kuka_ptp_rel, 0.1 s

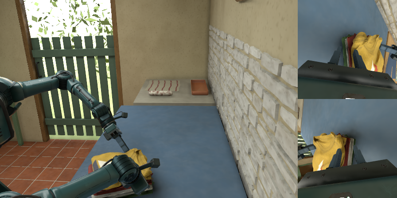R joints 67 40 -70 75 -81 53 5, 608 -139 882, 30 63 -72, 39 -77 -50, 37. L joints 93 42 -114 97 77 -25 -116, 568 102 881, 48 -51 -72, -15 -85 51, 37. Torso joints 361. Base. Camera 538 -897 1449, 13 94 -32, 99 -16 -4

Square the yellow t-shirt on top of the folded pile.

R: PTP_REL {A1 0.03, A2 0.45, A3 0.20, A4 0.02, A5 0.37, A6 0.32, A7 -0.43}
L: PTP_REL {A1 -0.27, A2 0.82, A3 0.69, A4 0.18, A5 0.83, A6 -0.45, A7 -1.42}
SET_torso({t1 2.0})
